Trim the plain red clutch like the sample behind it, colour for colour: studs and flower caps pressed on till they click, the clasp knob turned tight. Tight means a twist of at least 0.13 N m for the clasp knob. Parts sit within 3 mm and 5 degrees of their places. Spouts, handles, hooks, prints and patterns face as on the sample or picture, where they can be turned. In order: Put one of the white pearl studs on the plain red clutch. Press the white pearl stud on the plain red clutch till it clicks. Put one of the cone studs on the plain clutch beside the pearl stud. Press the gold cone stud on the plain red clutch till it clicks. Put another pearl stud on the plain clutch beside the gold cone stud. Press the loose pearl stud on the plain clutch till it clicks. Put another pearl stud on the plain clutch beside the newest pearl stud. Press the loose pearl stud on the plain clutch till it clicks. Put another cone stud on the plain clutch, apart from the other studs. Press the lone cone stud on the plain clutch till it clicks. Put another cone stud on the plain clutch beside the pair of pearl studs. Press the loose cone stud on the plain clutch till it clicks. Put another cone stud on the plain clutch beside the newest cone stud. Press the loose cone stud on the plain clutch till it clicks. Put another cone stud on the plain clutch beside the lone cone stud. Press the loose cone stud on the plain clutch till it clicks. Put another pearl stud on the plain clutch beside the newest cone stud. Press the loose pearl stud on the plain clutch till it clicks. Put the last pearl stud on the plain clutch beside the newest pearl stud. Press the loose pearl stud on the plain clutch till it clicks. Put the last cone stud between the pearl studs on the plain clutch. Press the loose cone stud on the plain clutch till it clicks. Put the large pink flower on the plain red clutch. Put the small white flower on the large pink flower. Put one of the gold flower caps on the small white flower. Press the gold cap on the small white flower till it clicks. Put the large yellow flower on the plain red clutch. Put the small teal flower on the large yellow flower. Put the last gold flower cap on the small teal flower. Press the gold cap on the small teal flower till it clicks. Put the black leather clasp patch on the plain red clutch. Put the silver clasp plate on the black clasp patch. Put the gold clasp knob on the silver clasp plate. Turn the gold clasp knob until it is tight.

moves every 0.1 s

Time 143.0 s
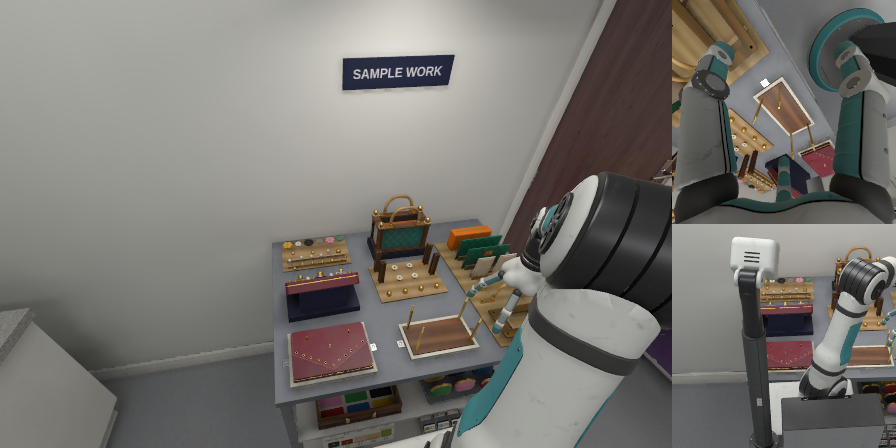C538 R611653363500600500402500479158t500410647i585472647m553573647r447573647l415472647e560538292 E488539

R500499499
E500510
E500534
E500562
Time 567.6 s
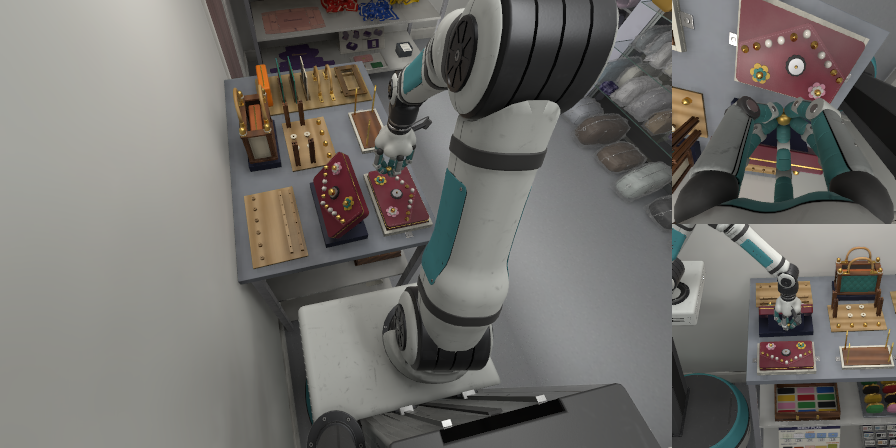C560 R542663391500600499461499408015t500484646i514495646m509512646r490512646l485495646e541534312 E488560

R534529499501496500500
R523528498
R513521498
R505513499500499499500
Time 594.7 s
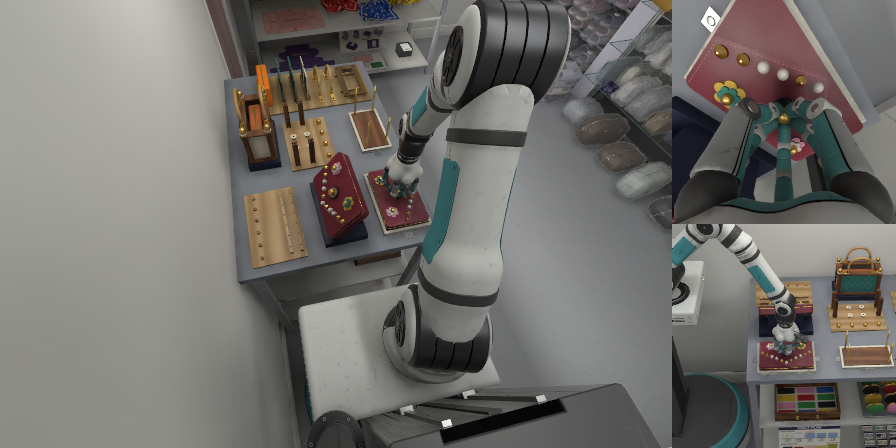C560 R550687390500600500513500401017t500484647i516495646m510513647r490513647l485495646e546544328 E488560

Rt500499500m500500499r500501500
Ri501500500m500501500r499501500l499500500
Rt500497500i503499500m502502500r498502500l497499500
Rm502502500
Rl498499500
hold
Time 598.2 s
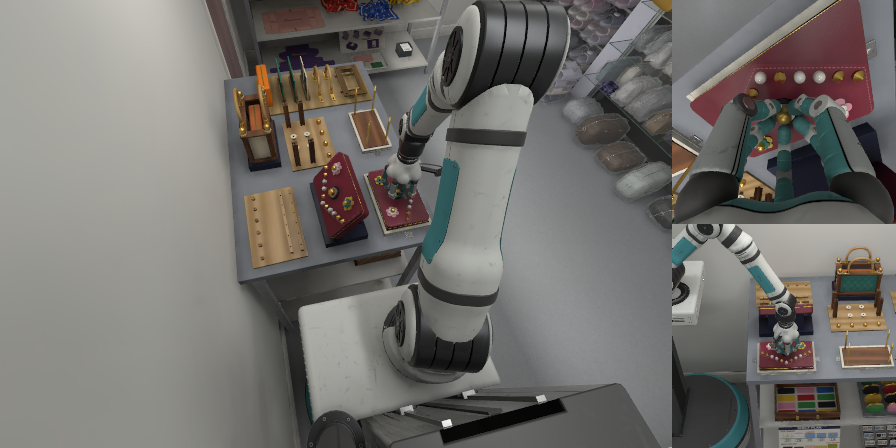C560 R550688390500600500410500457024t500480647i519494646m512516647r489516647l481494646e546545328 E488560

R501499499500446500500
R501500499500446501500
R500500499500449501500
R500499499501467500500
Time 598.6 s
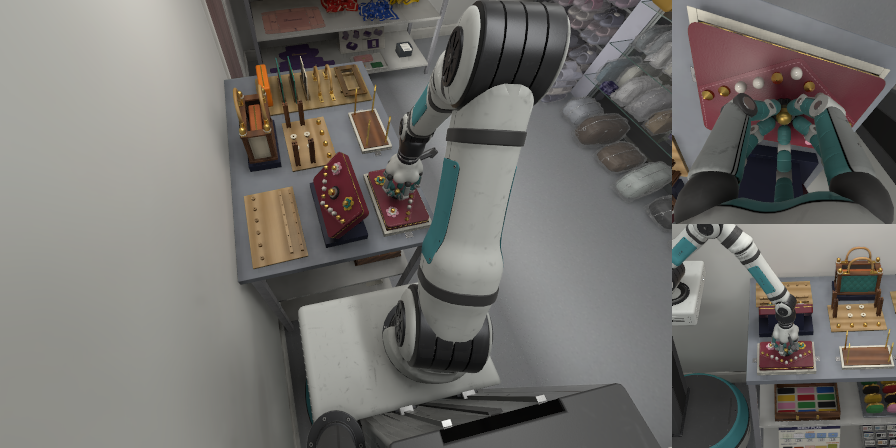C560 R550688390500600500462500407024t500480647i519494646m512516647r489516647l481494646e546545328 E488560

R500499499501487500500
R501499499
R501499499500500500500
Rt500502500i499500500m499499500r501498500
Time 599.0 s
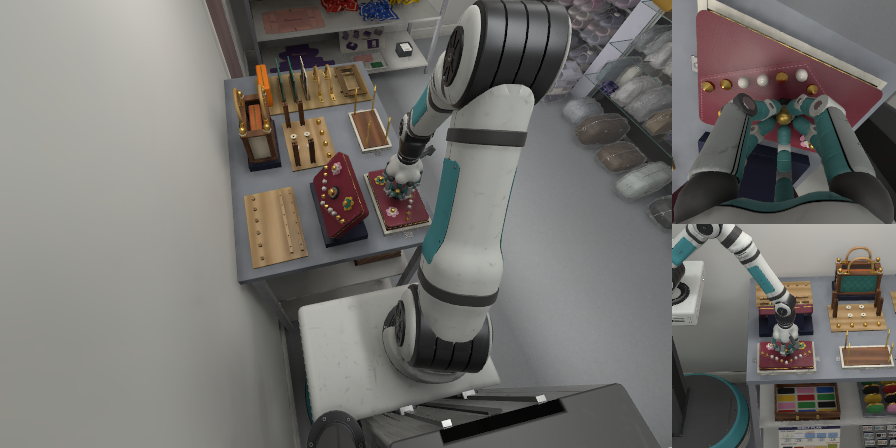C560 R550688390500600500467500406024t500480647i519494646m512516647r489516647l481494646e546545328 E488560

Rt500505500i496501500m497496500r503496500l504501500
Rt500505500r503495500
Rt500505500i496501501m497496500r503495500
Rt500500499i495501500m499499499r500499499l504501500
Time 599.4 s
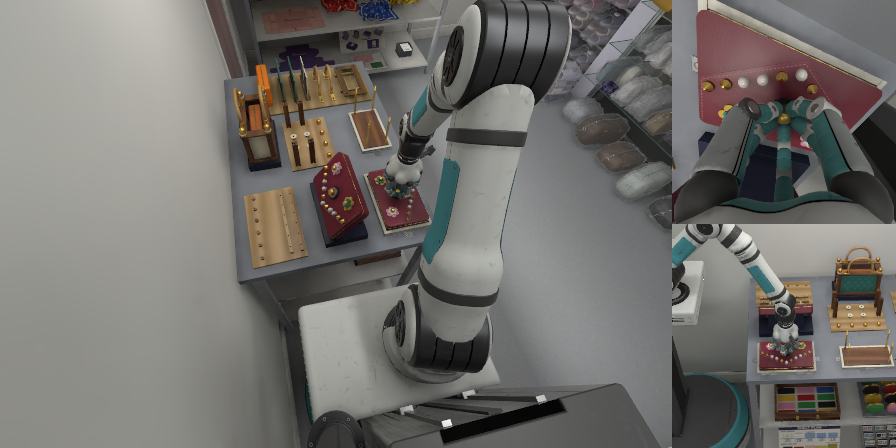C560 R550687390500600500467500406017t500484648i516495647m510513647r491513648l484495647e546545328 E488560

Rt500503498i497501498m498497498r503496497l502501499
Rt500507496i492503495m494492495r506491494l508503496
Rt500511494i487504491m491488492r509487491l513504492
Rt500512494i485505491m491487491r510486491l514505491
Ri486504491
Rm492489492
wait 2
R501500500500522500500
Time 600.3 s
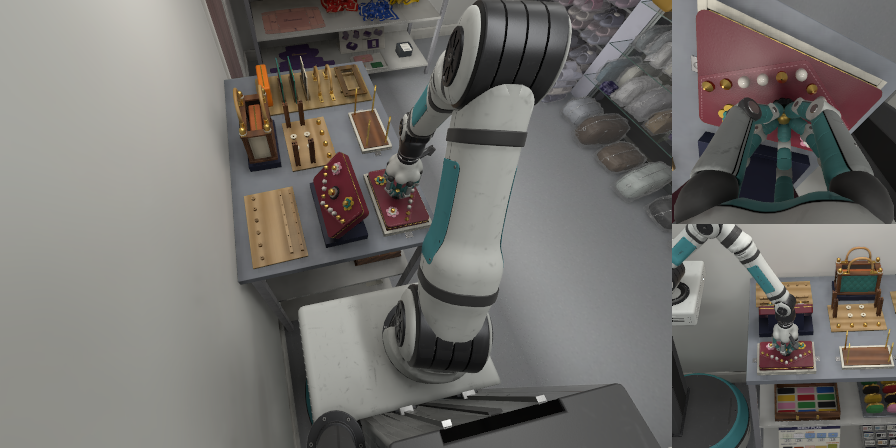C560 R550688390500600500467500406013t500485646i514496646m508511646r492512647l486495646e546545328 E488560

R501500500500544500500
R500500499500553500500
R500500499500553500500
R501500499500553500500
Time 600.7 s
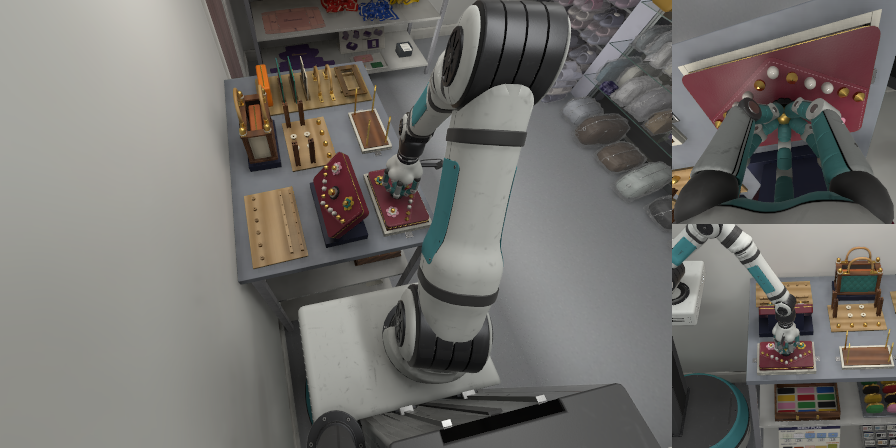C560 R550688390500600500414500449013t500485646i514496646m508511646r492512647l486496646e546545328 E488560

R501500499500554500500
R501500499500554500500
R501499499500554500500
R501499499500554500500r508486491l513504492
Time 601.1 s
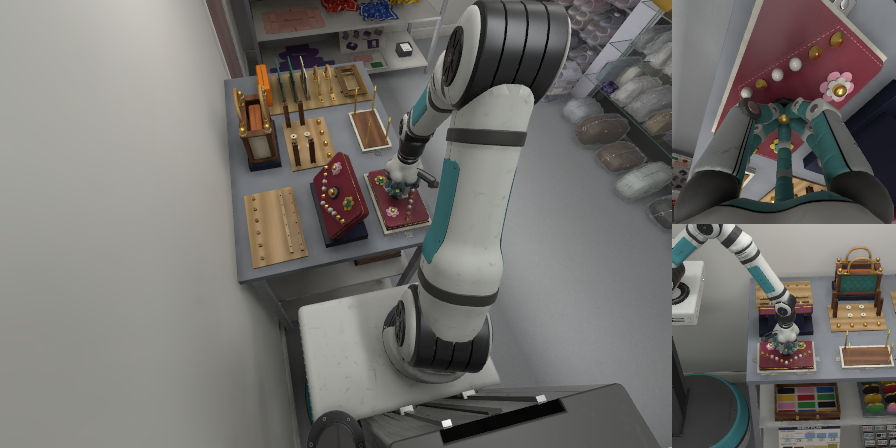C560 R550688390500600500403500526013t500485646i514496646m508511646r492512647l486496646e546545328 E488560

R500500499500554500500
R500500499500554500500
R501499499500553500500
R501499499500553500500
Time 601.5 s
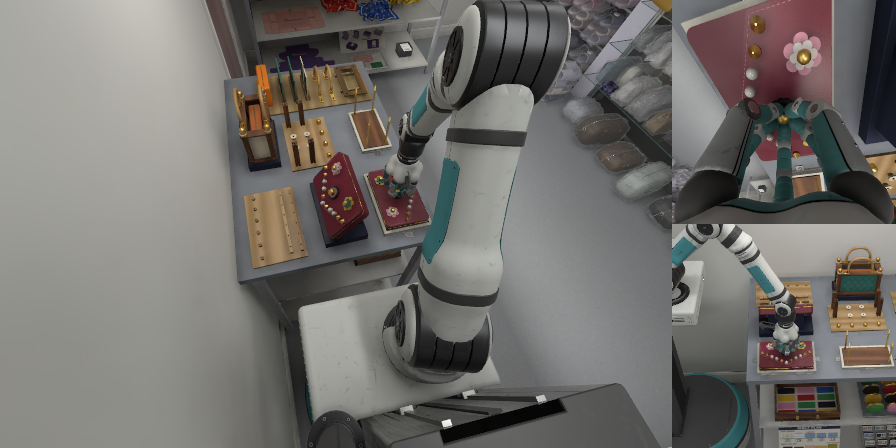C560 R550688390500600500450500587013t500485646i514496646m508511646r492512647l486495646e546545328 E488560

R500499499500554500500
R500499499500554500500
R500499499500554500500
R500499499500554500500
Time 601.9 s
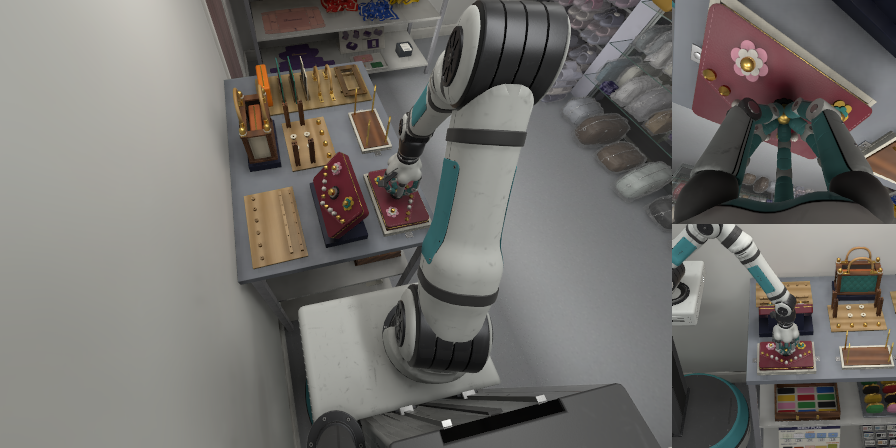C560 R550688390500600500527500596013t500485646i514496646m508511646r492512647l486495646e546545328 E488560

R500499499500554500500
R500499499500553500500
R500499499501553500500
R500499499501554500500
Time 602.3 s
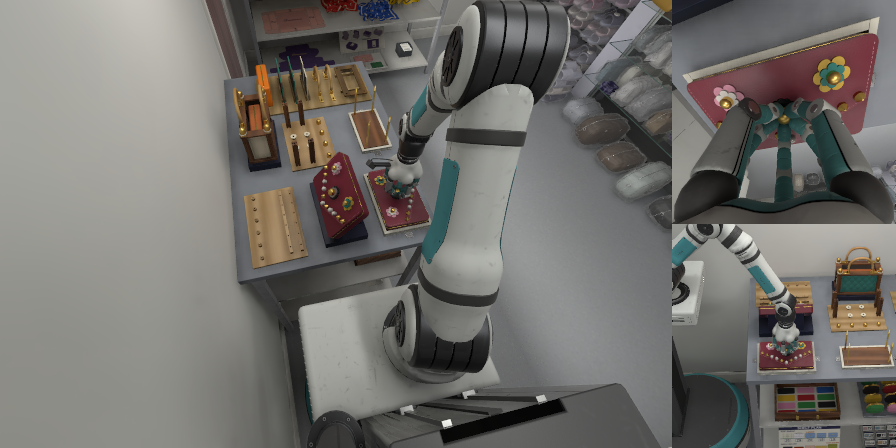C560 R550688390500600500587500549013t500485646i514496646m508511646r492512647l486495646e546545328 E488560

R500499499500554501500
R500499499500554501500
R501499499500554500500m493490493r507485491
R500499499500554500500
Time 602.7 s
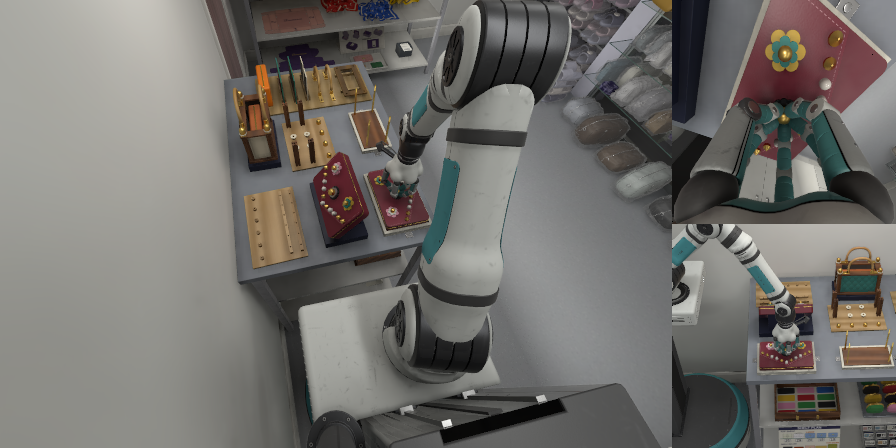C560 R550688390500600500596500472013t500485646i514496646m508511646r492512647l486495646e546545328 E488560

R500499500500553500500
R501499500500553500500
R501499500500554500500
R501499499500554500500
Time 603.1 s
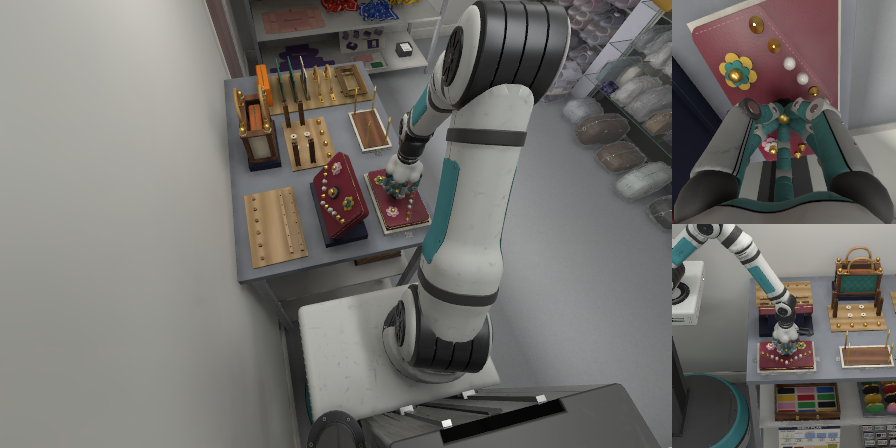C560 R550688390500600500548500412013t500485646i514496646m508511646r491512647l486495646e546545328 E488560

R500499499500540500500
R500499499501519500500
hold
Rm491491494r508486491l514502492
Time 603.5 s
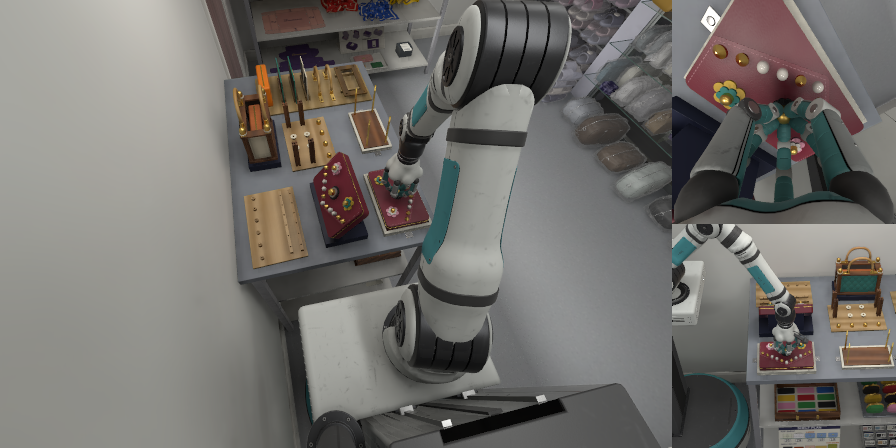C560 R550688390500600500513500401013t500485646i514495646m509511646r492512647l486496646e546545328 E488560

Ri487504492m492491494r508487491l513502492
Rt500505497i494502496m496496497r504493496l506501496
Rt500499500i499500500m500500499r499500500l500501500
Ri501500500r499500500l499500500
Rm500501500r499500500l499500500
Rt500499500r499500500l499500500
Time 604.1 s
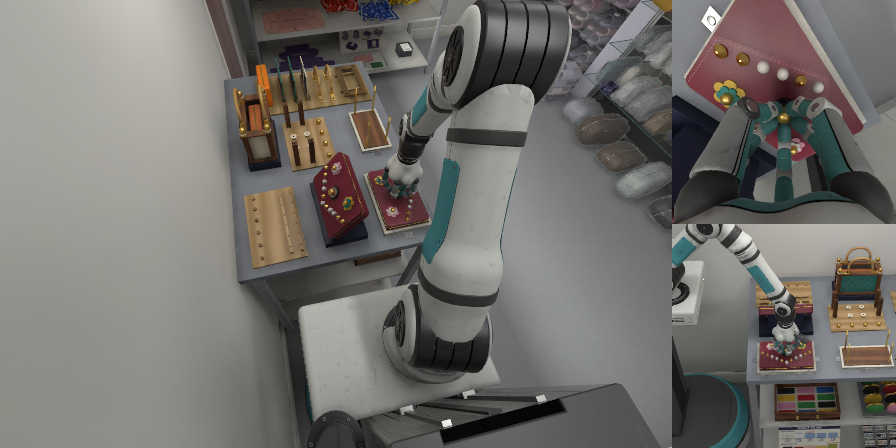C560 R550688390500600500514500401018t500483647i516494646m510513646r491514647l484495646e546545328 E488560

Ri501500500m501501500r499501500l498500500
Rt500497499i502499499m502502499r498502499l498499499
Rr498502499l498499499
Rt500498500m501501500l499499500
Ri501500501m500501501l499499501
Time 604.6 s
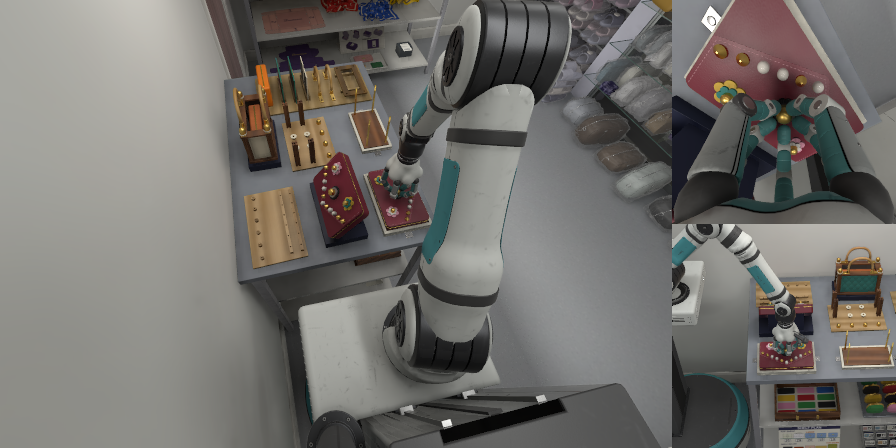C560 R550688390500600500514500401023t500480646i518494645m512514646r489515646l482495645e546545328 E488560

R501499499500487500500i501500501m500501501
R501499499500466500500m500501501l499500501
R501499499500452500500
R500499499500448500500m500501500
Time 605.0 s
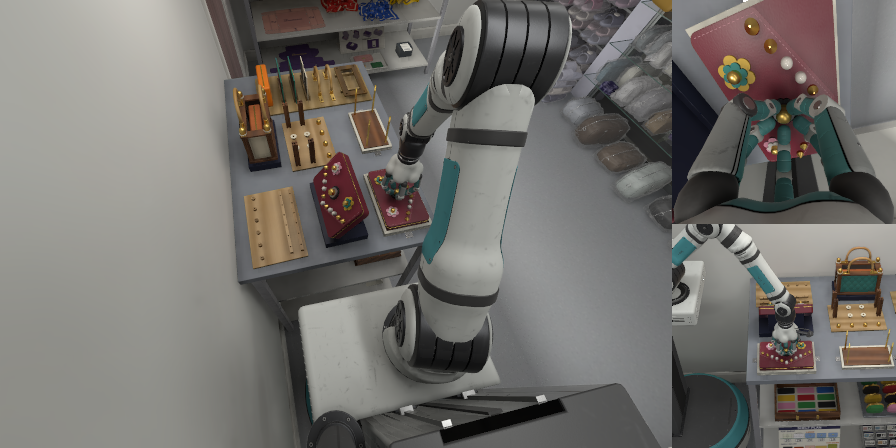C560 R550688390500600500561500420024t500480647i518494646m512516647r489516646l481494646e546545328 E488560

R500500499500447500500
R500500500500447500500
R501499500500448500500
R501499499500448500500
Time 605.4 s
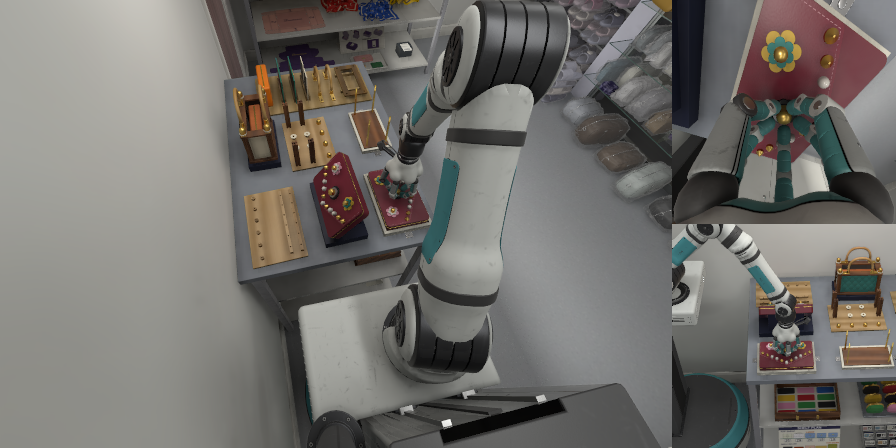C560 R550688391500600500599500485024t500480647i518494646m512516646r489516646l481494646e546545328 E488560

R501499499500447500500
R500499499500447500500
R500499499500448500500
R500499499500448500500
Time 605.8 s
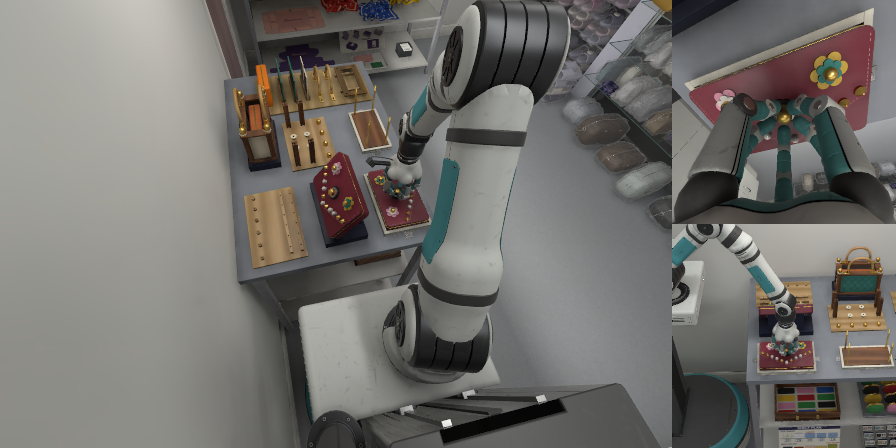C560 R550688390500600500581500559024t500480647i518494646m512516646r489516646l481494646e546545328 E488560

R501499499500451500500
R501499499500469500500
R501500499500488500500
hold
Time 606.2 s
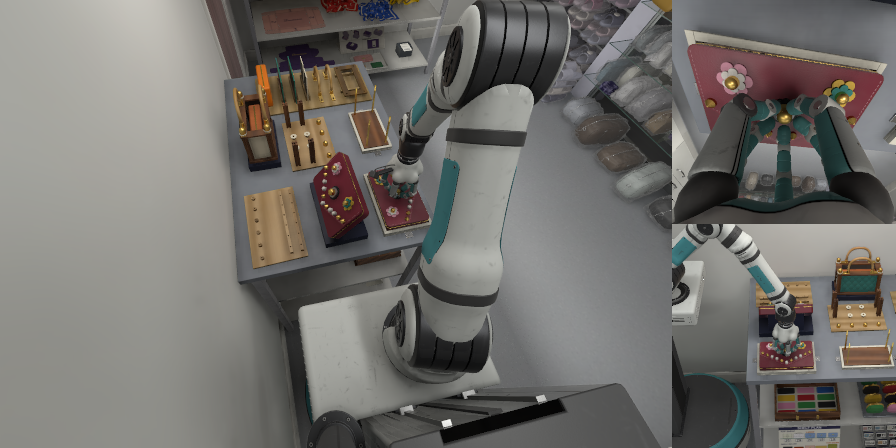C560 R551688390500600500553500585024t500480647i518494646m512516646r489516646l481494646e546545328 E488560

hold
Rt500502500i499501500m499499500r501499500l502500500
R500499499t500505500i496502500m497496500r502497500l505501500
Rt500505500
Rt500505500i496501500m497496500r503496500l505501500
Rt500501500i495501500m499500500r503496500l503501500
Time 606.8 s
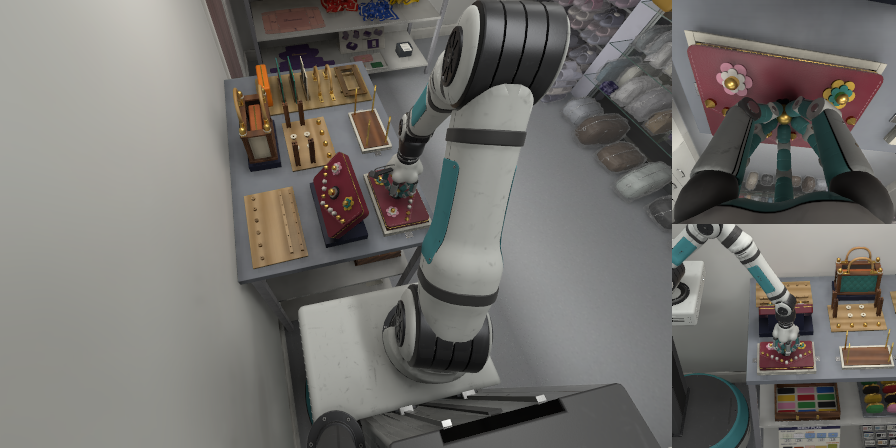C560 R550688390500600500553500585017t500484647i516495647m510514647r490513647l485495647e546545328 E488560

Rt500502499i498500499m498498499r501499499l502501499
Rt500506497i493502496m495493496r504495496l508503496
Rt500510494i488504492m492488492r507490492l513504492
Rt500511493i485505490m490486490r509488491l516505490
Ri486505491
Rt500510495m491487491
Ri487505492
hold
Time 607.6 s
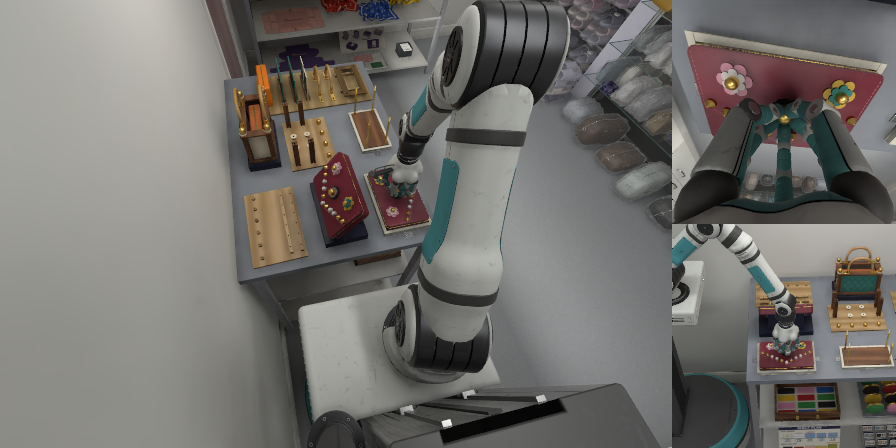C560 R550688390500600500554500584013t500486646i514496646m509513646r491512646l486496646e546545328 E488560

R501499499500504500500
R501499499500522500500
R501499500500542500500
R500499500501552500500
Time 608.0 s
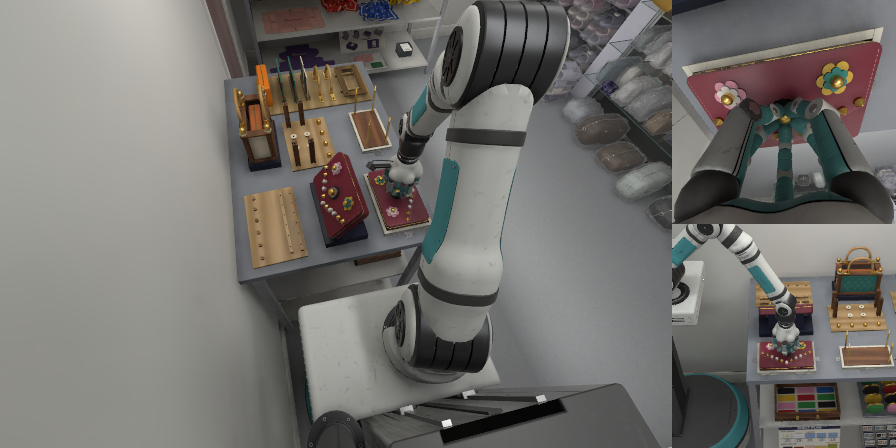C560 R550688390500600499583500556013t500486646i513494646m510511646r493513645l486497646e546545328 E488560

R500499500501553500500i487507492r505488493l515502492
R501499500501553500500
R501499500500554500500i488510492m488489491r503486493l515499492
R501499500500554500500m487490491
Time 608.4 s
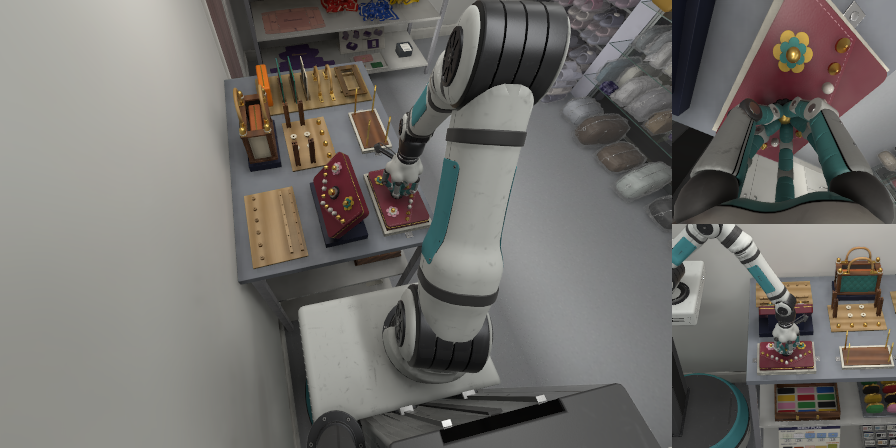C560 R550687391500600500598500481013t500487646i512493645m512509646r494513645l486499646e546545328 E488560

R501500499500554500500i489511492m485492491r502485493l515496492
R501500499500541500500t500508495i492511493m485495493r500487494l515494492
R500502498500519500500t500503498i499507498m491501497r497492497l507494497
R500503498500505500500i496502498m494501499r498494498
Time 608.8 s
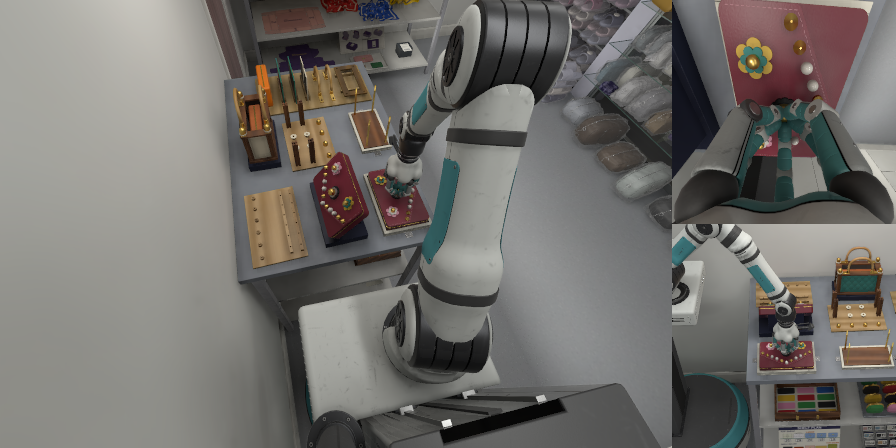C560 R550687391500600500580500439008t500488645i511496645m508509645r493511645l489497645e546544328 E488560

hold
Ri496502498m496500499l506498498
R500501499t500501499i498501499m498500499r500498499l503499499
R500497499t500501500i500501500m501500500r501501500l500501500
R500496499500488500500t500499500i501500500r500501500l499500500
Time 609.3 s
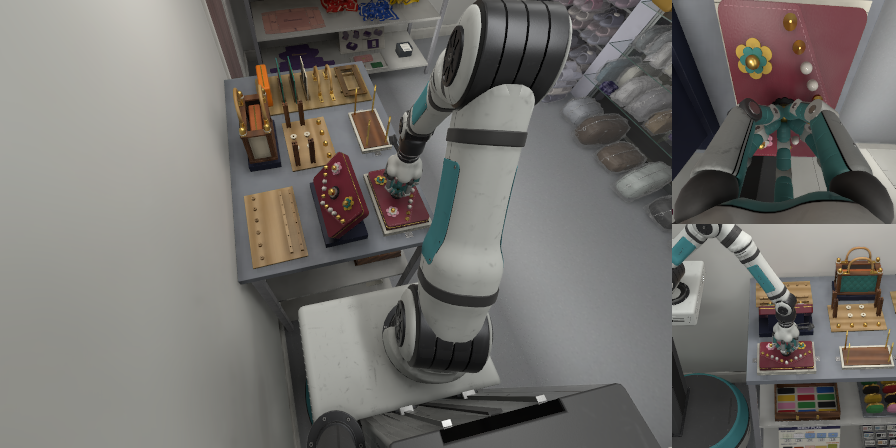C560 R550686391500600500579500439009t500488645i511496645m507510645r492510645l489496645e546544327 E488560

R500497498500470500500m501500500r500501500
R501498498500458500500t500494501i505498501m503504501r497504501l495498501
R501499499500455500500t500494501i505498501m503505501r497504501l494498501
R501501499500467501500t500495501i505499501r497504501
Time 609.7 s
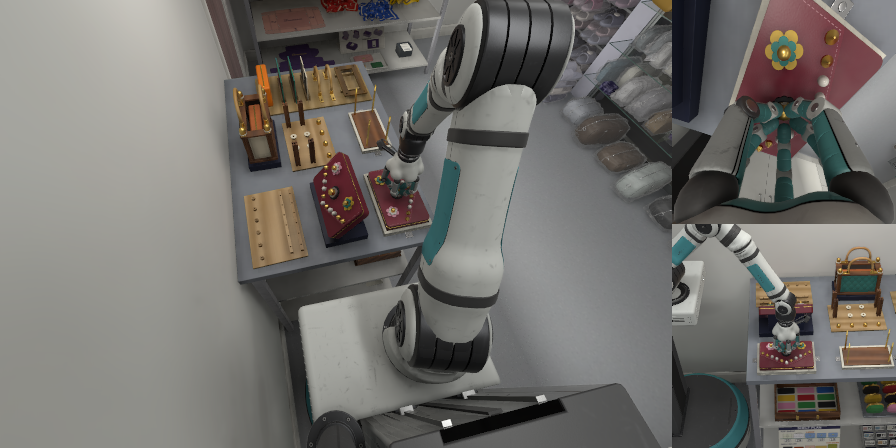C560 R551686391500600500599500488017t500483646i515495645m510513646r491513645l485495646e546544327 E488560

R500503499500484501500m502503501l496499501
R500504499i502500501r499502501
R500504499r499501501
Rt500499500
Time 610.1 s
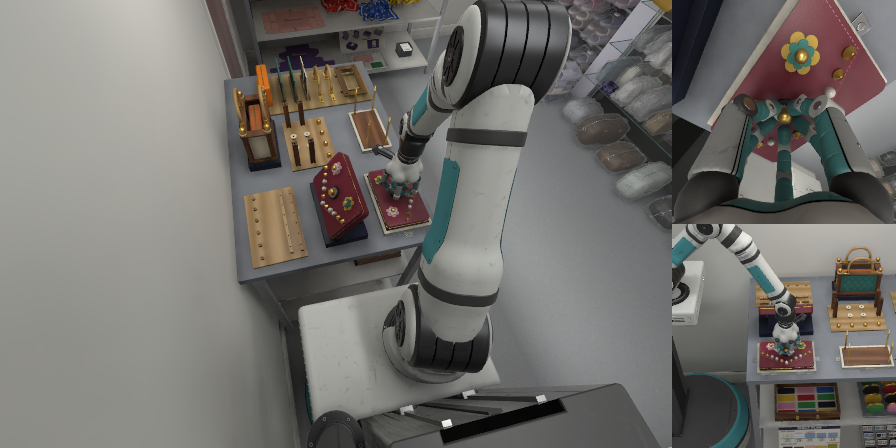C560 R550688390500600500600500502023t500481646i518494646m511516646r489516646l481494646e546545328 E488560

hold
hold
R501500499t500502500i498501500m499499500r501498500l502500500
Rt500504500i495502500m497496500r503496500l504501500
Rt500504500r503496500l505501500
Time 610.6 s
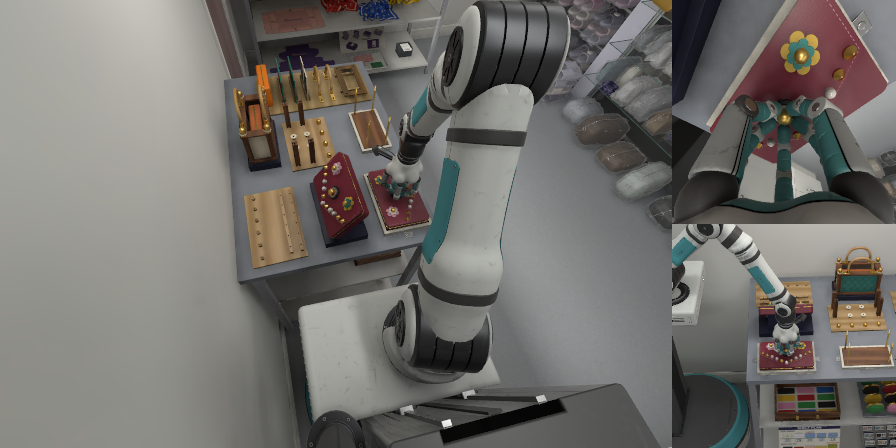C560 R550688390500600500600500501019t500483646i517495647m510514647r490514647l483495647e546545328 E488560

Rt500504500i494502500m497496500r503495500l505501500
R500499499i500500499m500500499r501499499l505502500
Rt500504498i492502496m496494496r505494496l506502497
Rt500510494i483505489m490486490r510487490l514505490
Rt500511493i481506488m488484489r511484489l516505489
Rr511485489
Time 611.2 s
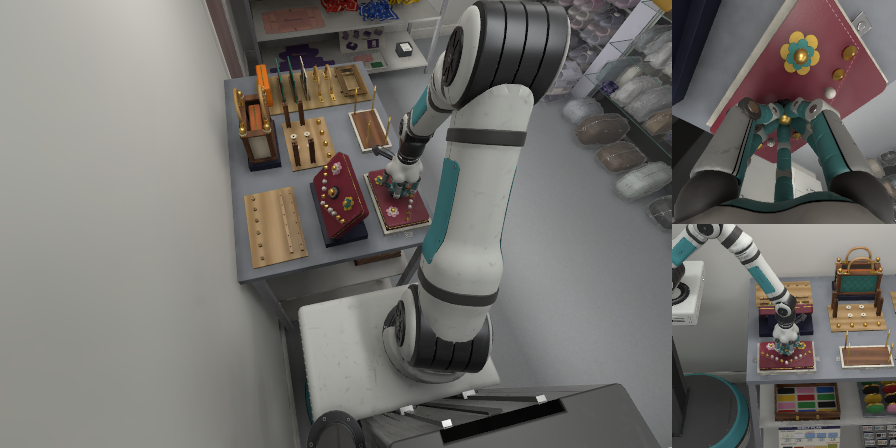C560 R550688391500600500600500502014t500486646i514495646m509512646r491512646l486496646e546545328 E488560

Ri484506490
Rm490486490
Ri484507490
hold
R500499499500504500500
R500499499500520500500
R500499499500537500500
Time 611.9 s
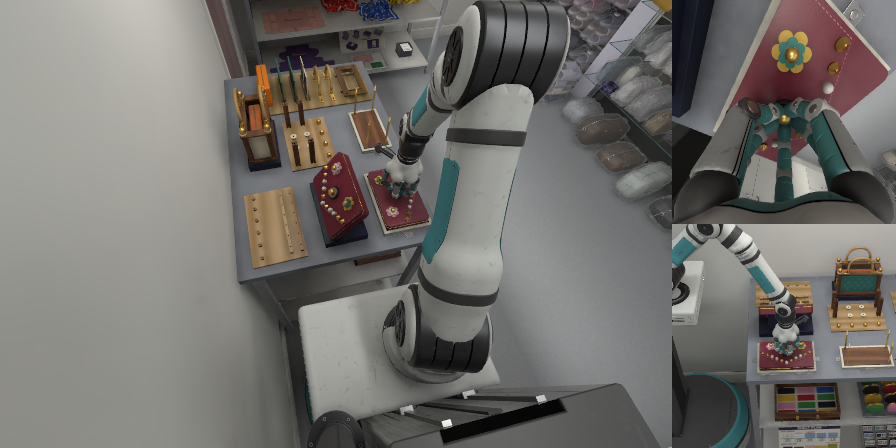C560 R550688390500600500598500482014t500486645i513494646m510511646r492513646l486497646e546545328 E488560

R501499499500544500500i485508491m488487490r510486490l516503490
R501500499500541500500i485510491m487488490r508485490l517501490
R501500500500525500500i485512489m485489489r506482489l518499489
R501500499500509500500t500511493i484514488m482488488r506479487l520499488
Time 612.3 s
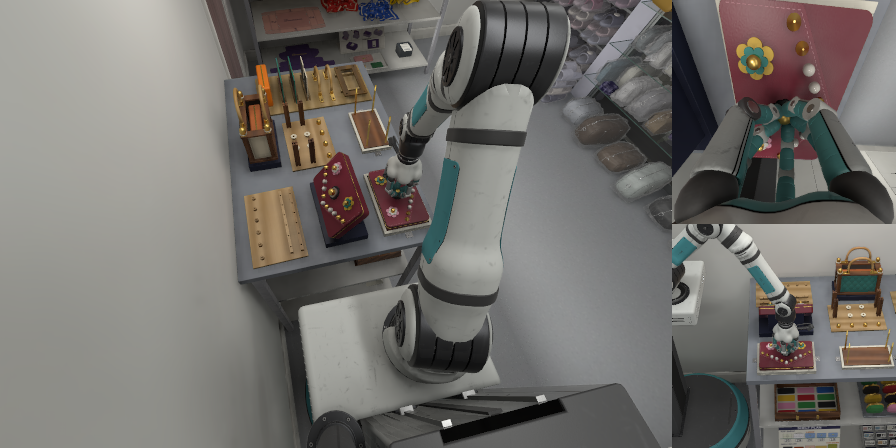C560 R550688391500600500580500440013t500486645i512492646m512509645r496514646l486499645e546545328 E488560

Rt500513492i482516486m480488486r506477485l522498486
Rt500514492i482517485m480487486r506475484l524497485
R501500499500505500500i482518485m480488486
R501500499500521500500m479488486l524497485
